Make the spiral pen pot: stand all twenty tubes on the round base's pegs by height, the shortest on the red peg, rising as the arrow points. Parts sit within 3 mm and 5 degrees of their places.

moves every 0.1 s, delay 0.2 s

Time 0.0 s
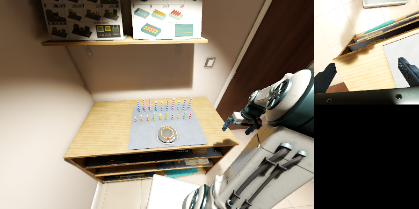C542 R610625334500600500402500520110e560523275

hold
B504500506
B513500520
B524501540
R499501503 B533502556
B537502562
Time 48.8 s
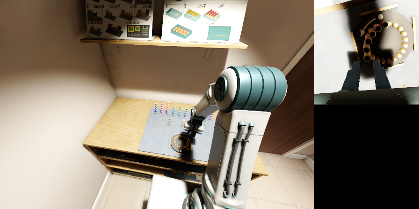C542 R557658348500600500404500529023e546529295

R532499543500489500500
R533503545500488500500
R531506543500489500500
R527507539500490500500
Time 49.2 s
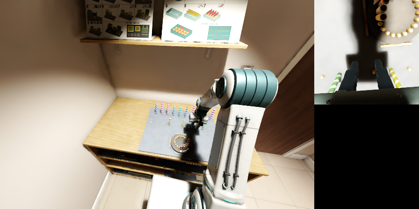C542 R568656364500600500401500515029e551533301

R521508531500492500500
R515509522501494500500
R507506512
R502502504
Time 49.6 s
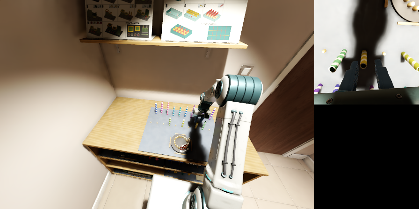C542 R579659379499600499400499502029e559543313

hold
hold
R500507500
R500514500
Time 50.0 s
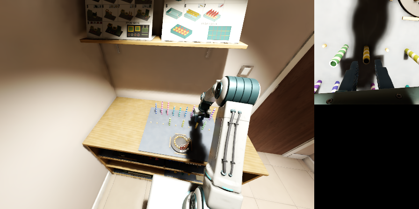C542 R580660381500600500400500500029e560545315

R500517500
R500515499
R500508499
R500503500
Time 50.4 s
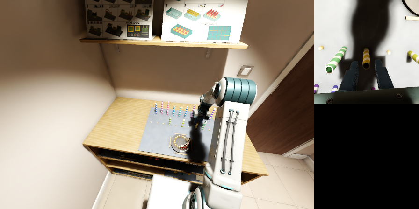C542 R580666381500600500400500500029e561547317

hold
R500500500500500500482
hold
hold
R500500500500500500497
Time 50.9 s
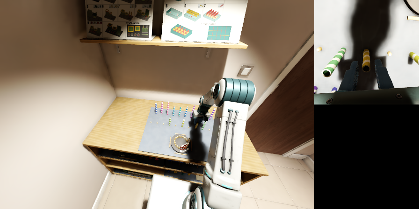C542 R580667381500600500400500500020e561548318

hold
R500500500500500500497
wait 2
R501490500
R500480499
R495478492
R488483484
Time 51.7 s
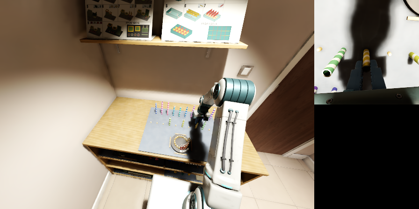C542 R580666381500600500400500500013e561548317

R480489475
R475492468
R472495463
R471498461
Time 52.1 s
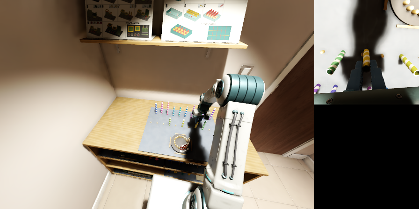C542 R575659375500600500400500500013e558541310

R471500462
R474501466
R480501472
R485501479
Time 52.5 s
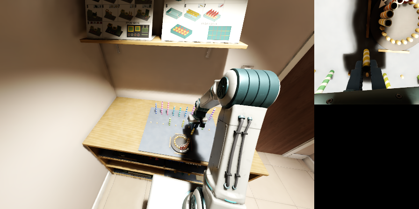C542 R563657359500600501400500500013e552533300

R492500489
hold
hold
hold
